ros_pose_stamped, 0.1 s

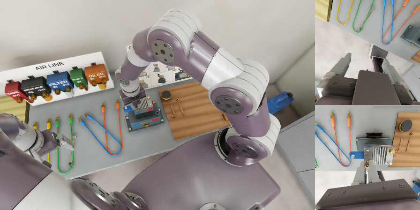R 429 -14 224, -1 -1 -100, -8 -100 1, 12. L 352 317 321, 0 0 -100, 0 -100 0, 94. Base. Camera 63 97 906, 41 -25 -88, -52 -85 0
right_pose: {position: {x: 0.4294, y: -0.0136, z: 0.2242}, orientation: {x: 0.999, y: -0.042, z: -0.003, w: 0.003}}
right_gripper: {position: 0.0123}
left_pose: {position: {x: 0.3522, y: 0.3167, z: 0.3211}, orientation: {x: 1.000, y: 0.000, z: -0.001, w: 0.001}}
left_gripper: {position: 0.0940}
base: {forward: 0.0000, left: 0.0000, turn_left: 0.000}

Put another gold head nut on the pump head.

right_pose: {position: {x: 0.4296, y: -0.0138, z: 0.2194}, orientation: {x: 0.999, y: -0.042, z: -0.002, w: 0.003}}
right_gripper: {position: 0.0000}
left_pose: {position: {x: 0.3517, y: 0.3166, z: 0.3212}, orientation: {x: 1.000, y: 0.000, z: 0.000, w: 0.000}}
base: {forward: 0.0000, left: -0.0001, turn_left: 0.000}
